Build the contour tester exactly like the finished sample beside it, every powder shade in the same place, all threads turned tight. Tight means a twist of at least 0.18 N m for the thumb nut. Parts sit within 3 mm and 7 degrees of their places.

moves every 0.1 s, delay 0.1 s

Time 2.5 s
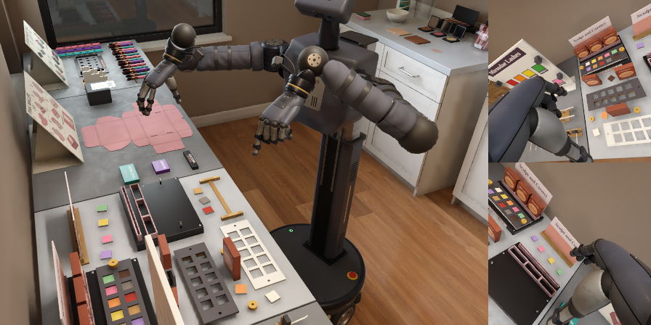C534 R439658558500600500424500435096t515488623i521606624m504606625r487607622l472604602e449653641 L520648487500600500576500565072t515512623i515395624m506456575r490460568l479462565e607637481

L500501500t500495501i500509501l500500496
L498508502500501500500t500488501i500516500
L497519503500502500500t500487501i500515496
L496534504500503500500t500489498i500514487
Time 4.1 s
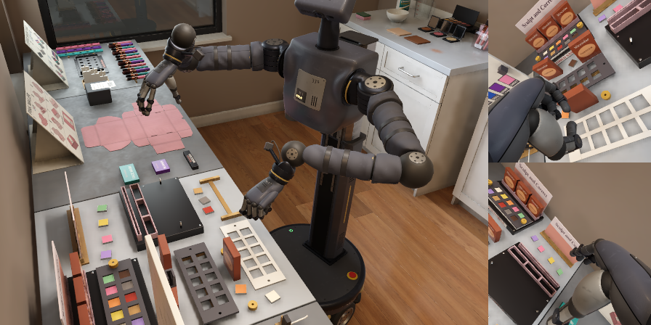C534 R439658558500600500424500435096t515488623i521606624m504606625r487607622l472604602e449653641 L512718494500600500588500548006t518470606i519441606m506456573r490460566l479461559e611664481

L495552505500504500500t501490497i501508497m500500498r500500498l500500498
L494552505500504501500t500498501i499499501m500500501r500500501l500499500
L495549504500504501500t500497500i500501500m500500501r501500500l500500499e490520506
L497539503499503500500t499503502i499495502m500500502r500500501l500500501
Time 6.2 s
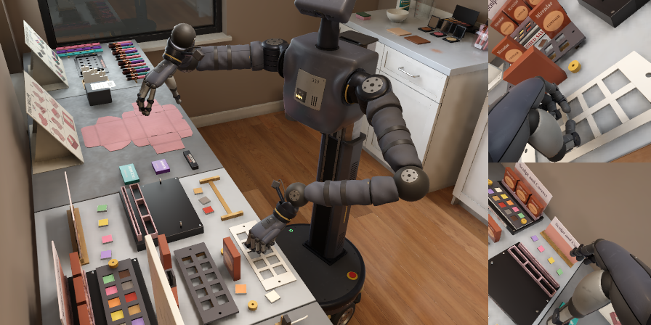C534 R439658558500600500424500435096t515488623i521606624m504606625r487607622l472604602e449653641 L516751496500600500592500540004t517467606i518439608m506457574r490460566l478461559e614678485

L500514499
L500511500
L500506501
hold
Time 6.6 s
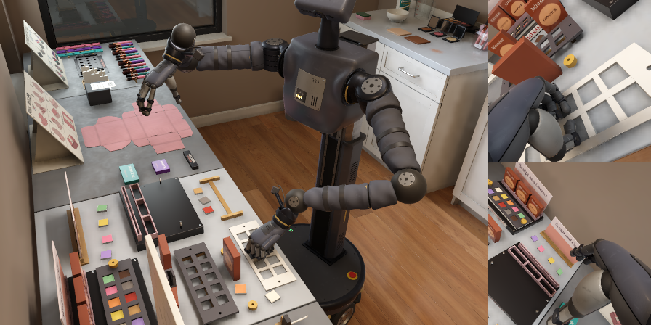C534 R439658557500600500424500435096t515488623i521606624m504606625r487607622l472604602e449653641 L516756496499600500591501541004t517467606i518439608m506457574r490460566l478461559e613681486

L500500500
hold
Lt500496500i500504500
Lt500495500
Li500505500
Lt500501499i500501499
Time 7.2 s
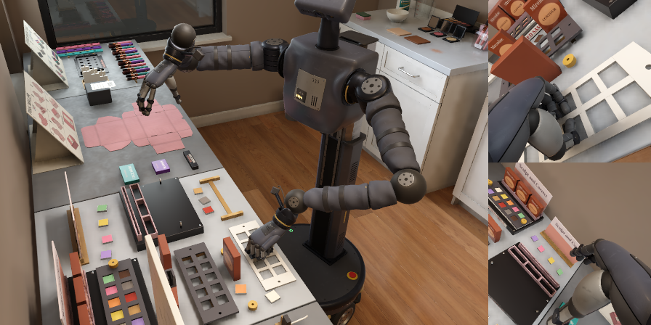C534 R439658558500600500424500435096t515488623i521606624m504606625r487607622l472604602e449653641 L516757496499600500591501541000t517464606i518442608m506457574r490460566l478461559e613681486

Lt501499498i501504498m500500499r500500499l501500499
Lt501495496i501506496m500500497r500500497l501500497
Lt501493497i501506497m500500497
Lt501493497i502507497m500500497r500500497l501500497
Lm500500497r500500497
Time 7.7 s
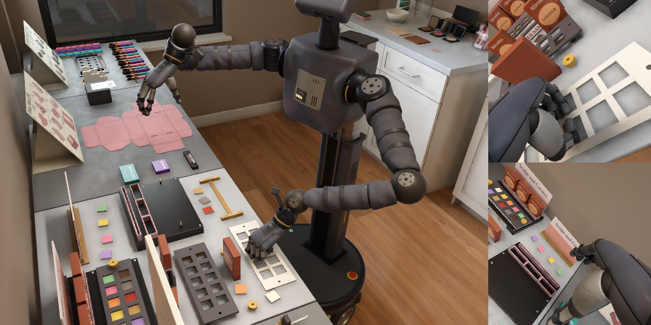C534 R439658558500600500424500435096t515488623i521606624m504606625r487607622l472604602e449653641 L516757496499600500591501541000t518464606i519443607m506457571r490460563l479461557e613681486

Lm500500497l501499498
Lt500492496i500507496m500500497r500500497l500500498
L500499500
L500490500m500500497r500499497l500500498
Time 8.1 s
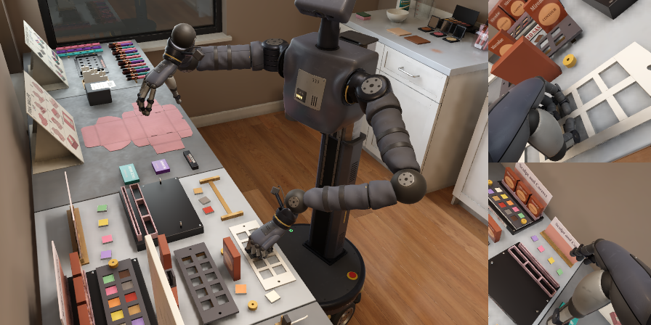C534 R439658558500600500424500435096t515488623i521606624m504606625r487607622l472604602e449653641 L516756496499600500591501541000t518464606i519443608m506457567r490460560l479460554e613681486

L499479500
L496467502m500500497r500499498l500499499e500483494
L493459504
L487456508
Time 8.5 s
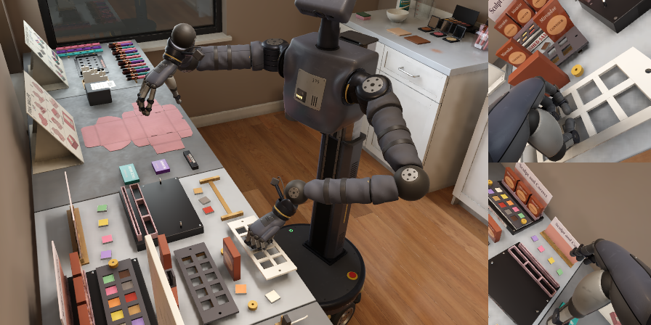C534 R440658557500600500424500435096t515488623i521606624m504606625r487607622l472604602e449653641 L515746496499600500591501541000t517464606i518443608m506457564r490459557l478460552e613677485

L480457513m500498499r500499499l500499499
L472462518
L467468521e462494498
L464474523r499499499l500499500e456495501
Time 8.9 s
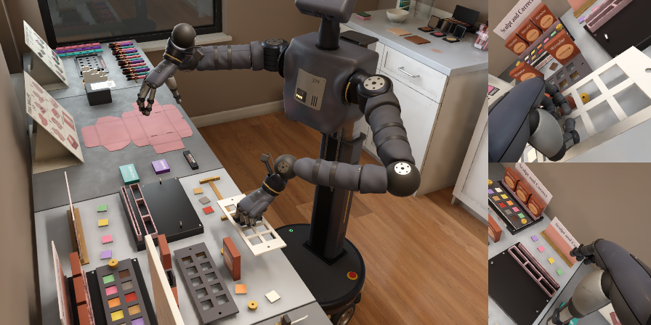C534 R440658557500600500424500435096t515488623i521606624m504606625r487607622l472604602e449653641 L505728503499600500591501541000t517464606i518443608m506455563r490458556l478459551e606672483

L461479525e453496504
L459485526501500500500
L459489527
L458493527
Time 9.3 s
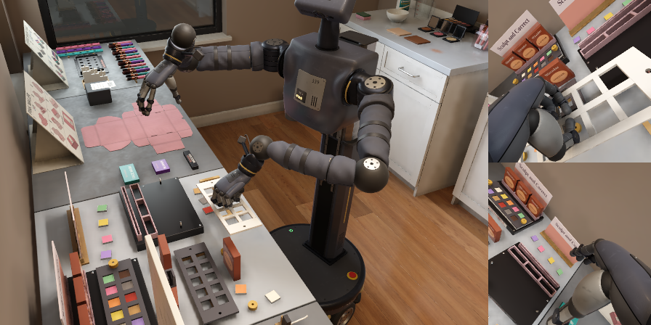C534 R439658558500600500424500435096t515488623i521606624m504606625r487607622l472604602e449653641 L488720514500600501591500541000t517464606i518443608m506455563r489457556l478458551e585671485

L457496527
L458500527e455500522
L458503527e457499525
L458506527e459502529
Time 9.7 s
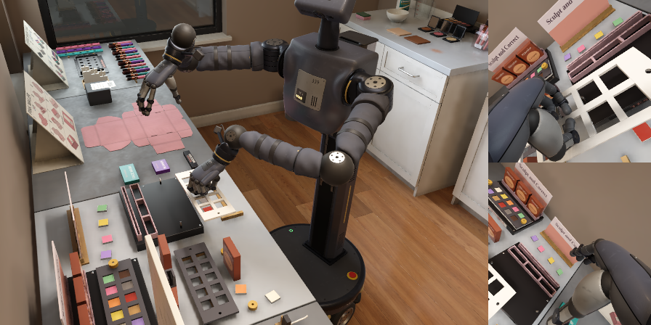C534 R439658558500600500424500435096t515488623i521606624m504606625r487607622l472604602e449653641 L469719526500600501591500541000t517464606i518443608m506455563r489457556l478458551e564671493

L459509527e461504532
L460514527e464505534
L461518525
L464524523
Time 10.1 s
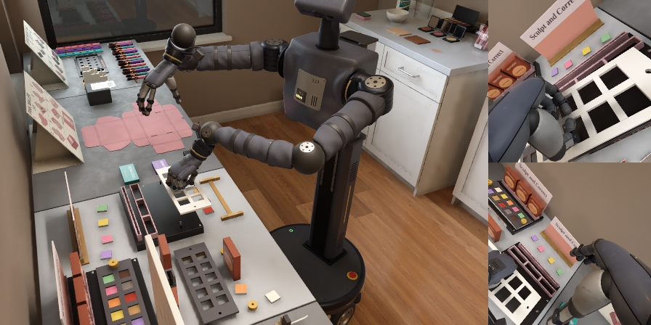C534 R439658558500600500424500435096t515488623i521606624m504606625r487607622l472604602e449653641 L450724538500600501591500541000t517464606i518443608m506455563r489457556l478458551e547672507

L470529520
L481529513
L492525505
L498514500
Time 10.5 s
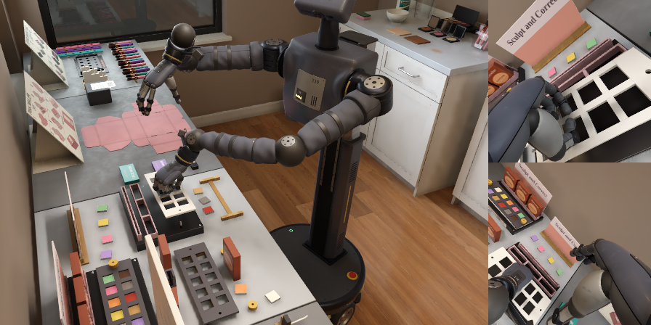C534 R439658558500600500424500435096t515488623i521606624m504606625r487607622l472604602e449653641 L439734545500600501591500541000t517464606i518443608m506455563r489457556l478458551e537677523

hold
hold
L500500500
hold
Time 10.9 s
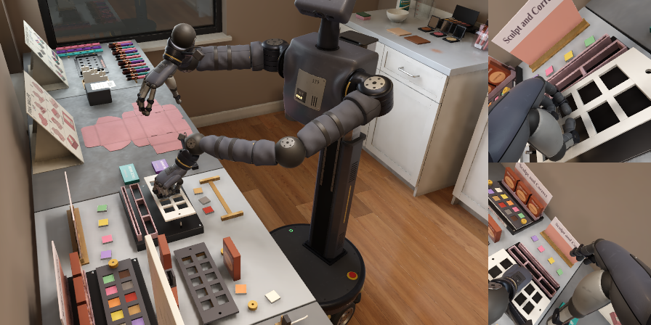C534 R439658557500600500424500435096t515488623i521606624m504606625r487607622l472604602e449653641 L439738545499600501591500541000t517464606i518443608m506455563r489457556l478458551e537679525

L501501500
L502503500502501501500
L502505500504501501500
L502506500505501502500
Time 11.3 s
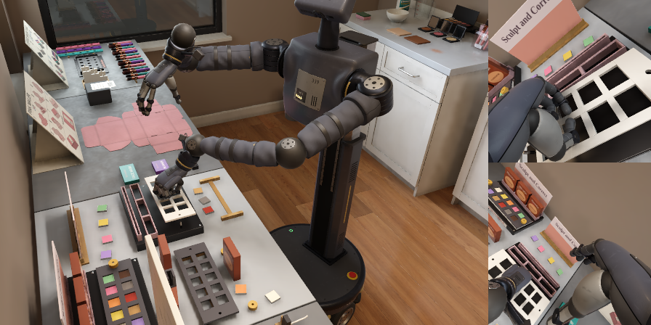C534 R439658558500600500424500435096t515488623i521606624m504606625r487607622l472604602e449653641 L439739545499600503592500540000t517464606i518443608m506455563r489457556l478458551e537680524

L502506500505501502500
hold
L501500501
hold
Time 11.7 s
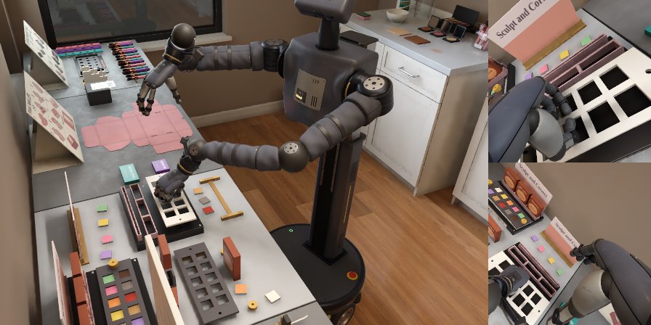C534 R439658557500600500424500435096t515488623i521606624m504606625r487607622l472604602e449653641 L439741546497600508592500539000t517464606i518443608m506455563r489457556l478458551e539682523

hold
Lt501493497i502508495
L500502499
L500505499
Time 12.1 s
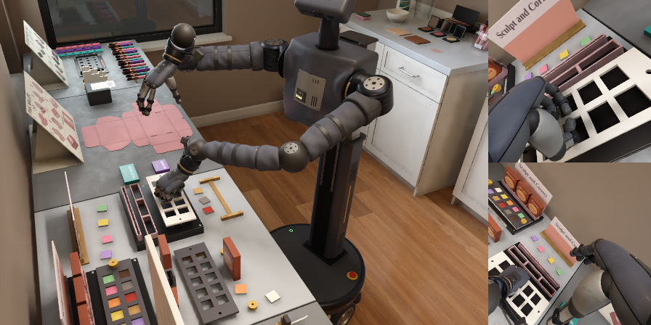C534 R439658558500600500424500435096t515488623i521606624m504606625r487607622l472604602e449653641 L440741546497600508592500539000t518464606i519443608m506455563r489457556l478458551e539682523

L500506500500500501500
L500505501
L501499500
L501499500500500499500
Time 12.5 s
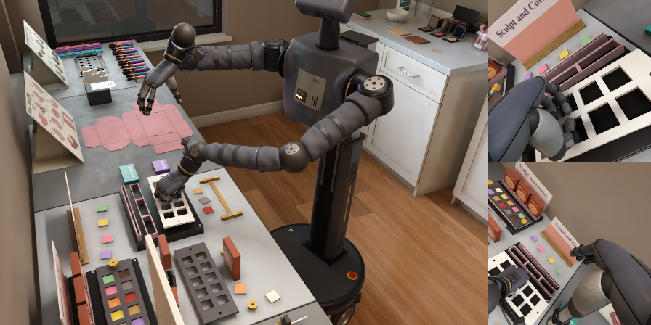C534 R440658558500600500424500435096t515488623i521606624m504606625r487607622l472604602e449653641 L440742546496600508592501539000t518464606i519443608m506455563r489457556l478458551e539683523

hold
hold
hold
hold
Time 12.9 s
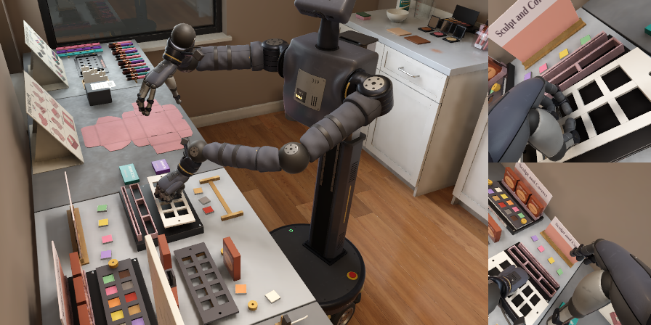C534 R439658558500600500424500435096t515488623i521606624m504606625r487607622l472604602e449653641 L440742545496600508592500539000t518464606i519443608m506455563r489457556l478458551e539683523

L500496500
L500493500
L500494500
hold
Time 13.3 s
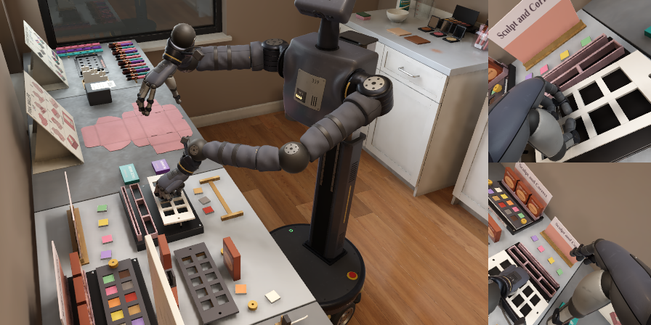C534 R439658558500600500424500435096t515488623i521606624m504606625r487607622l472604602e449653641 L440740546496600508592500539000t518464606i519443608m506455563r489457556l478458551e539682522

L500499500
hold
L500500500501499500500
L500501500502497500500
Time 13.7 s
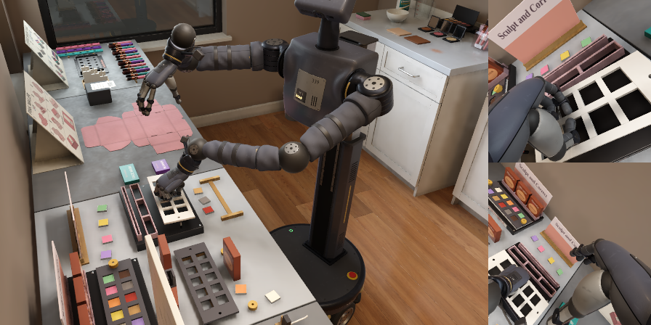C534 R439658558500600500424500435096t515488623i521606624m504606625r487607622l472604602e449653641 L439740546496600508592500540000t518464606i519443608m506455563r489457556l478458551e539682522

L500503499502496500500
L500502499501497500500
hold
hold
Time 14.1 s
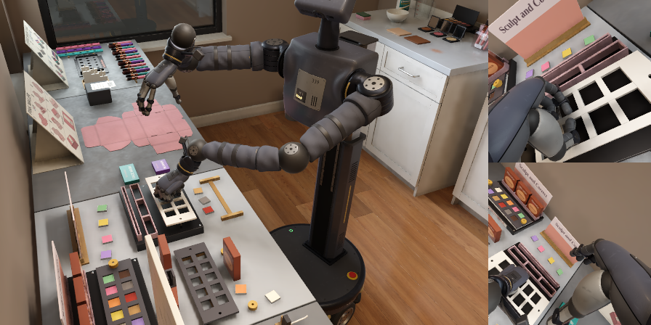C534 R439658558500600500424500435096t515488623i521606624m504606625r487607622l472604602e449653641 L439741545496599510590499544000t518464606i519443608m506455563r489457556l478458551e539683523

L500501501
L500503501
L501505501
L500505500
L500505500
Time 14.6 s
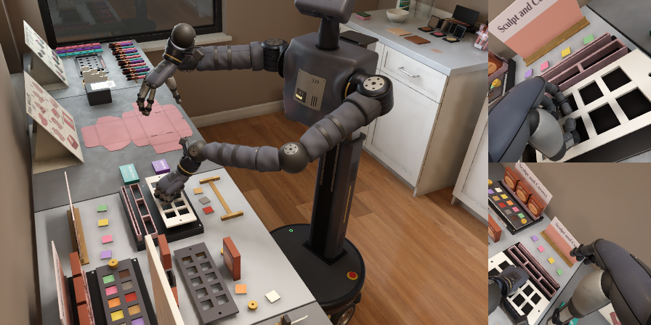C534 R439658558500600500424500435096t515488623i521606624m504606625r487607622l472604602e449653641 L439742546496599510590499544000t518464606i519443608m506455563r489457556l478458551e539683523

L500505500
L500505500
L500505500
L501505500
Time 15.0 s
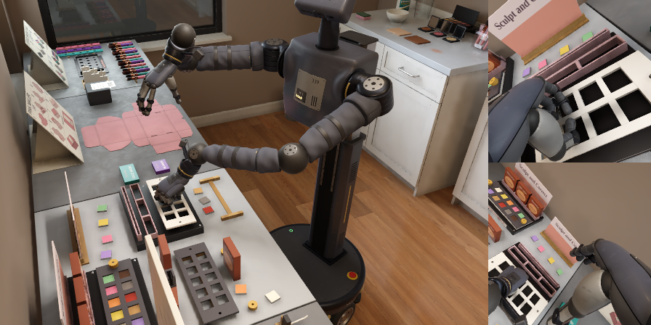C534 R439658558500600500424500435096t515488623i521606624m504606625r487607622l472604602e449653641 L439745546496599510590499544000t518464606i519443608m506455563r489457556l478458551e539684524

L501506500
L501507500
L500497500
Lt502492497
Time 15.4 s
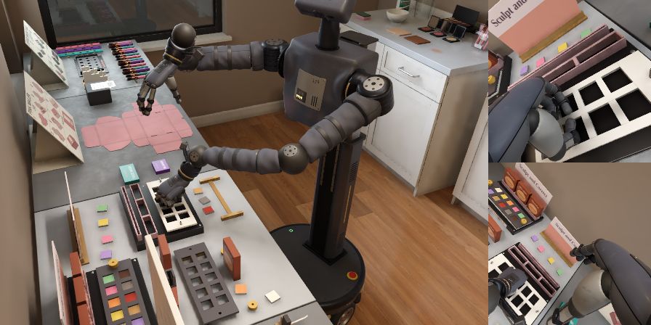C534 R440658558500600500424500435096t515488623i521606624m504606625r487607622l472604602e449653641 L440747546496599510590499544000t518464606i519443608m506455563r489457556l478458551e539686525

hold
hold
L500500500
hold
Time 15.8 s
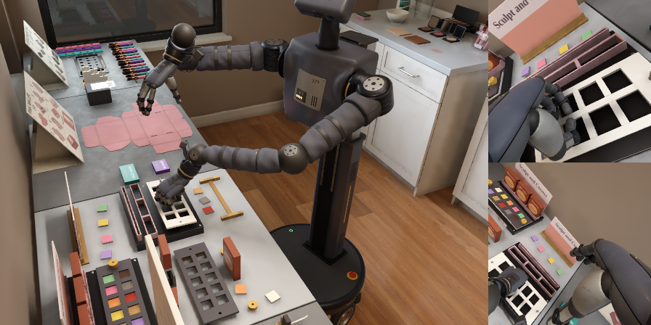C534 R439658558500600500424500435096t515488623i521606624m504606625r487607622l472604602e449653641 L439746546496599510590499544000t518464607i520444608m506455563r489457556l478458551e539685525

L500501500502500500500
L500502499507500498500
L500503499508500497500e499496499
L500504500
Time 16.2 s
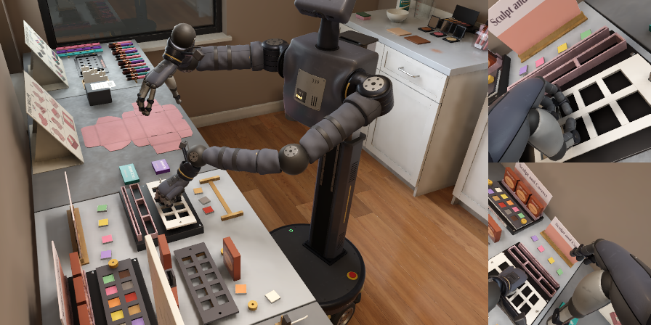C534 R439658558500600500424500435096t515488623i521606624m504606625r487607622l472604602e449653641 L439746546497599515590496543000t518464607i520444608m506455563r489457556l478458551e540685525

L500504500e499496499
L501504500
L500502499
hold
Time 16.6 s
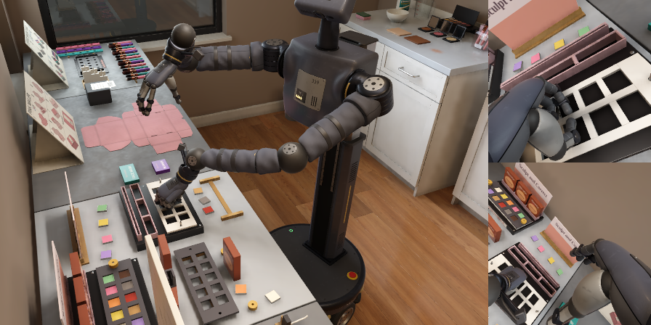C534 R439658558500600500424500435096t515488623i521606624m504606625r487607622l472604602e449653641 L439748546499598518590493543000t518464607i520444608m506455563r489457556l478458551e539684524

L500500500
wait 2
Lt501495498i500504498
Lt500499500i500501500
Lt500501500i500499500
Lt500503500i500497500
Lt500505501i500496500
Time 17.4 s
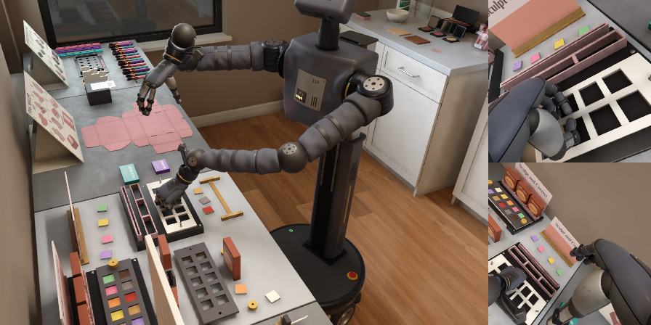C534 R439658558500600500424500435096t515488623i521606624m504606625r487607622l472604602e449653641 L439748546499598518590493543001t518465607i519443608m506455563r489457556l478458551e539684525

Lt500506500i499493500m500501502r500501502l500501501
Lm500502506r500501504l501502503
Lt500502499i499497500m500502507l501502506
Li499498500m500501507r500501506l501501503
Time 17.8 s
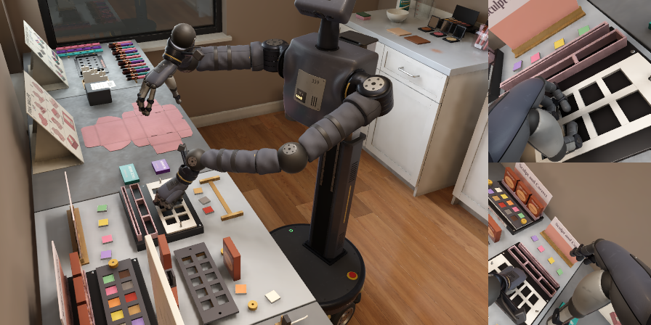C534 R439658558500600500424500435096t515488623i521606624m504606625r487607622l472604602e449653641 L439748546499598518590493543009t518471607i519437608m506456565r490458558l478459552e539684525

Li499498500m500500505l500500502
L500494500m500499504r500501505l500500502
L500479499t499500500i499498501r500500502
L500465500r500500502
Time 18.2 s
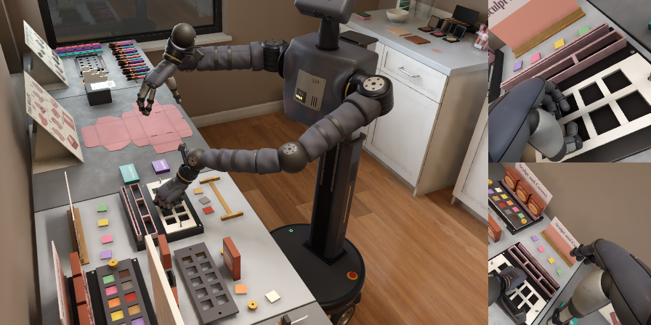C534 R439658558500600500424500435096t515488623i521606624m504606625r487607622l472604602e449653641 L440748546499598518590493543010t518471606i518435607m506457573r490460564l478460557e539684524

L501457501i500501500l501500501
L501457501e498475488
L500466500l501500501e496474491
L500479500e498481494
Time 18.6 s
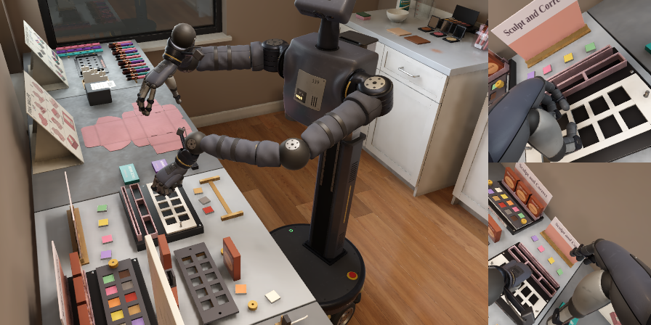C534 R440658558500600500424500435096t515488623i521606624m504606625r487607622l472604602e449653641 L440730546498598518590494543011t517471606i517435608m506456574r490460566l479460558e539675519

L500491500l500501501
hold
hold
hold
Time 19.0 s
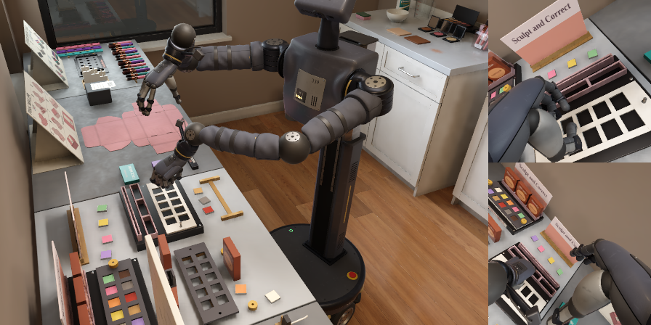C534 R439658558500600500424500435096t515488623i521606624m504606625r487607622l472604602e449653641 L440725545499598518590493543010t517471606i517435608m506456574r490460566l478461559e538670517

B505500508
B513500523
R499501497 B523501541
R499502493 L499503494 B531502554
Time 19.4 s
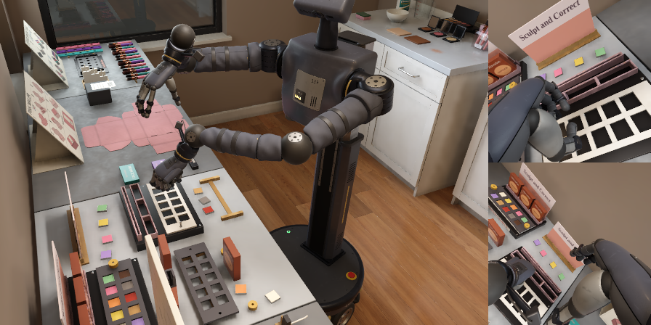C534 R440658550500600499427499432096t515488623i521606624m504606625r487607622l472604602e446653636 L440724538498598517588494547010t517471606i517435608m506456574r490460566l478461559e539671515

B536502562
L501501497 B538502564
B537502562
B533502556
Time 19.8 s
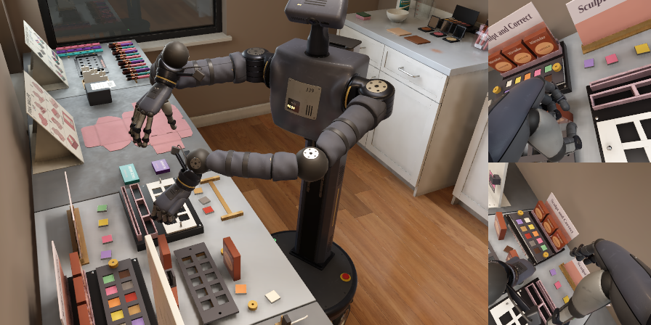C534 R444659511500600500441500419096t515488623i521606624m504606625r487607622l472604602e435653600 L447725499494598517577493563010t517471606i517435608m506456574r490460566l478461559e548671498

B526501545
B517501529
L500498503 B508500513
R499498506 L499497505 B510500502
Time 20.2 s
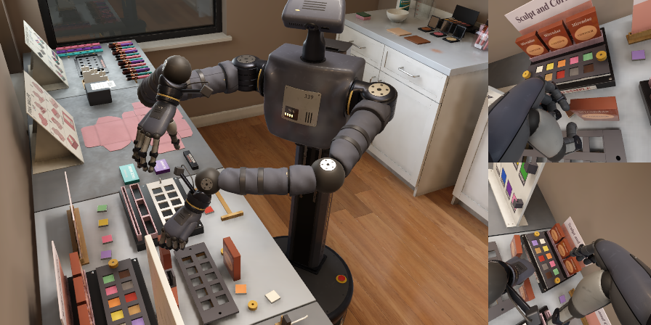C534 R451659487500600501452501412096t515488623i521606624m504606625r487607622l472604602e430653571 L455725476492598517569493572010t517471606i517435608m506456574r490460566l478461559e557671486

R499498506 B521500499
B533500499
B535500499
B527500499
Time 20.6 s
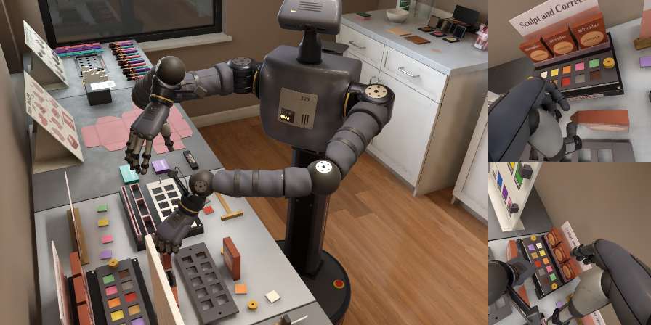C534 R445658480500600500452500413096t515488623i521606624m504606625r487607622l472604602e426653563 L450724469492598516569494572010t517471606i517435608m506456574r490460566l478461559e553671479

B513500498
B512500491
B522500480
B532499472
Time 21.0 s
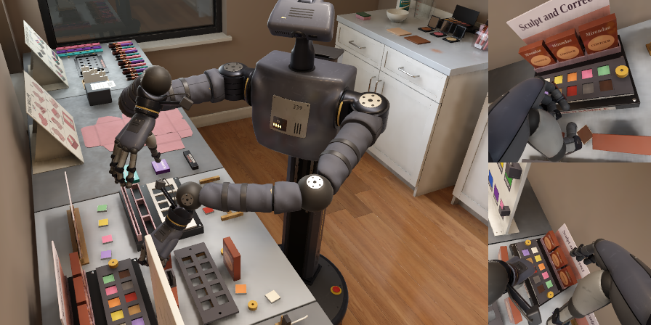C534 R439658474500600500450500413096t515488623i521606624m504606625r487607622l472604602e421653557 L443725463493598517570493571010t517471606i517435608m506456574r490460566l478461559e548670470

R495503495 L496504497 B533499471
R490511486 B524500481
L497506493
hold
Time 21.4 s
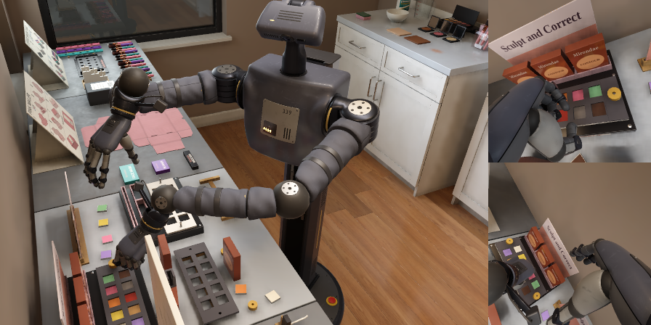C534 R423661470501600501444502417096t515488623i521606624m504606625r487607622l472604602e413653557 L427727459495598518575492566010t517471606i517435608m506456574r490460566l478461559e532671461

hold
hold
L507494511
hold
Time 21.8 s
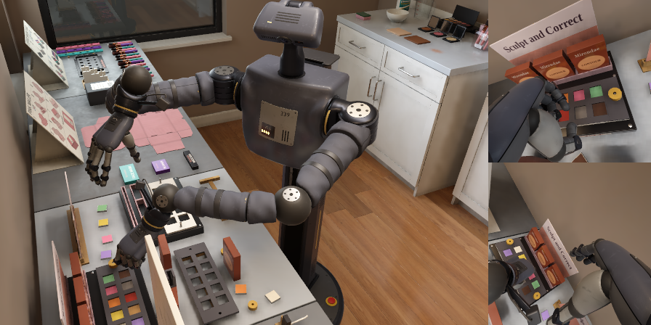C534 R426659472500600500444500417096t515488623i521606624m504606625r487607622l472604602e412653559 L429725460494598517575493566010t517471606i517435608m506456574r490460566l478461559e534670459

hold
hold
hold
hold
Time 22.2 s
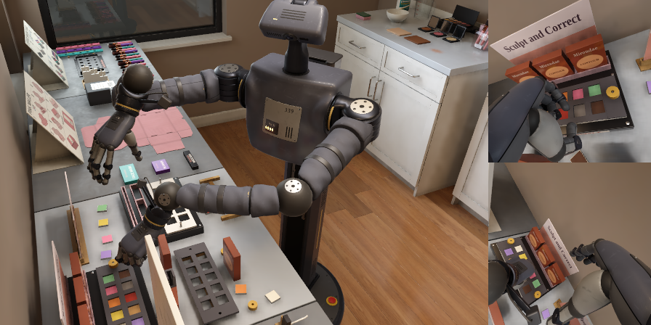C534 R426659472500600501444501417096t515488623i521606624m504606625r487607622l472604602e413653557 L429726461494598517575493566010t517471606i517435608m506456574r490460566l478461559e532671461

R505495507 L503495506
Ri498500500m500487500r500495501
Ri496500500m500461491r500472499l501485506
Ri495500500m501444468r501441477l505454502
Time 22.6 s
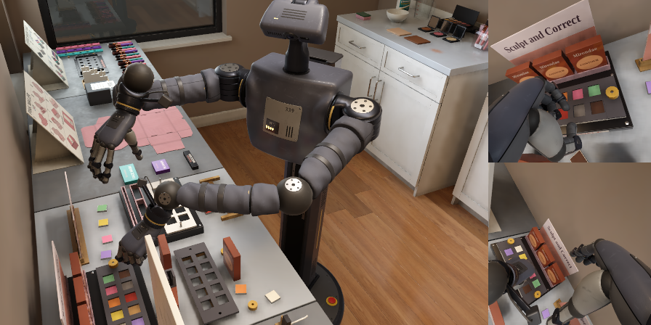C534 R427658474500600500444500417096t515488623i520606624m504597625r487602622l472604603e413653556 L430724462494598517575494566010t517471606i517435608m506456574r490460566l478461559e532671461

Rm502456454r502443452l507438477
Ri498500500m502480462r504470449l505456453
Rl502485461
R501499501l501500480
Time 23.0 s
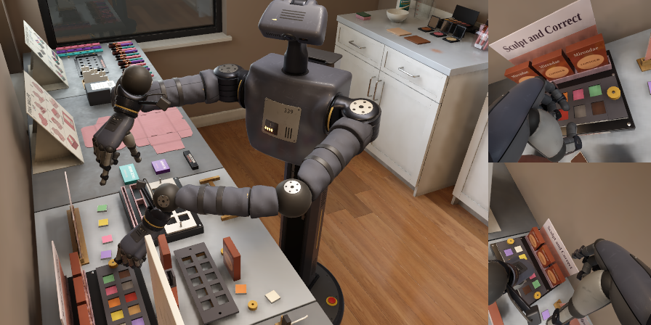C534 R426659473500600500444500417072t515488623i516605624m506544578r490540571l478537571e413653556 L430725461494598517575493566010t517471606i517435608m506456574r490460566l478461559e532671461

Rm500500498
R497499503r500500499l501500498 L503497497
R494493516500501500500l500500499 L512489494499498500500
R491490530e490491528 L524483490499497499500
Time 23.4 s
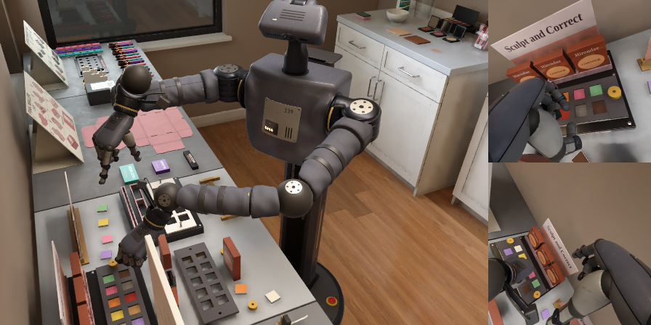C534 R425658474500600500444500417072t515488623i515606624m506544574r490540566l479539560e413653557 L431724460494598517575493566010t517471606i517435608m506456574r490460566l478461559e533670460

R488496543500502500500e488492543 L536484485499496499500
R485503550500503500500 L544488481498495499500
R484508552500502500500 L546492480498495498500
R483509551501502499500 L546494479499495498500e542493480
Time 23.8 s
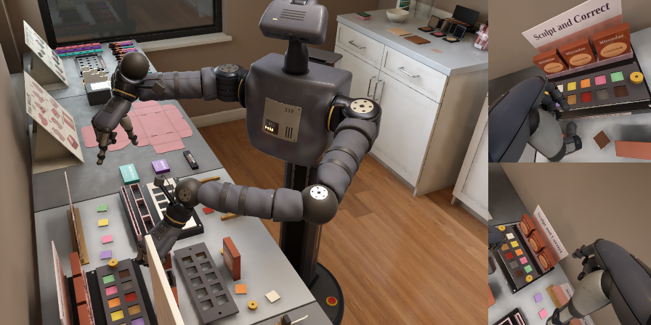C534 R420657494500600499441499419072t515488623i515606624m506544574r490540566l479539560e409651574 L447718453494599513570495571010t517471606i517435608m506456574r490460566l478461559e546668451

R483509551501503499500 L546494479499495499500
R483510551500503500500 L547494479498495498500
R484510552500502500500 L547495479498495498500
R484510552501502500500 L546495479499495499500
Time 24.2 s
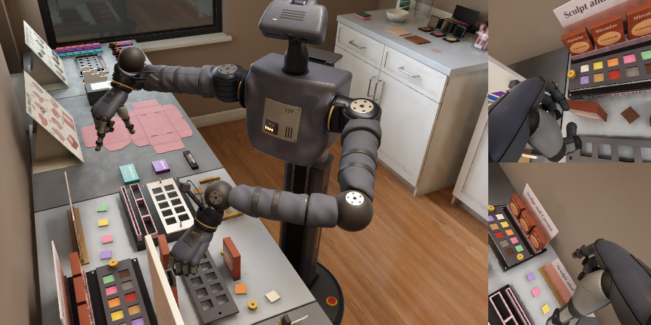C534 R412662516500600499438499422072t515488623i515606624m506544574r490540566l479539560e410653601 L468715444495599510564495577010t517471606i517435608m506456574r490460566l478461559e564666443

R483511551501503500500 L546495480499495498500e541494494
R483511550500503500500 L546495479498495498500e542491496
R483511551500502500500 L546496479498495498500e541493499
R483512551500502500500 L546496479498495498500e541495502
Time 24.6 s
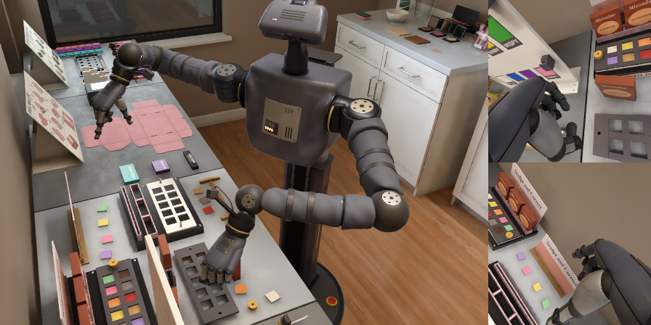C534 R405667539500600500435500424072t515488623i515606624m506544574r490540566l479539560e422648630 L488713434496600507558496582010t517471606i517435608m506456574r490460566l478461559e583664440

R483513551500503500500e545485544 L546496479498495499500e542494504
R483514551500503500500 L546497479499495499500e541492506
R483515550500503500500 L546497479499495498500
R485516544 L546497479498495498500
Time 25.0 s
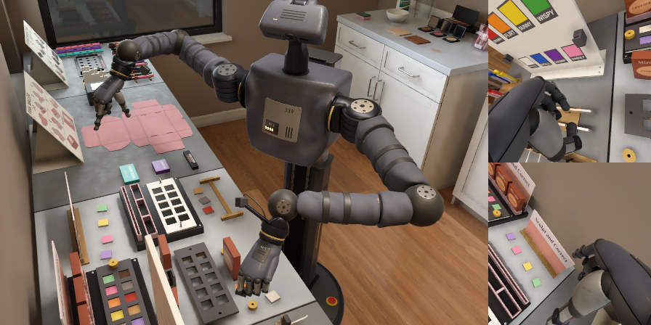C534 R397673562500600499432500427072t515488623i515606624m506544574r490540566l479539560e442641651 L509712425497600505551497586010t517471606i517435608m506456574r490460566l478461559e602661442

R490518529500502500500 L546498479498495499500
R495516515 L546499479498495499500
R498509505 L545501479498495498500
L540504481499496498500
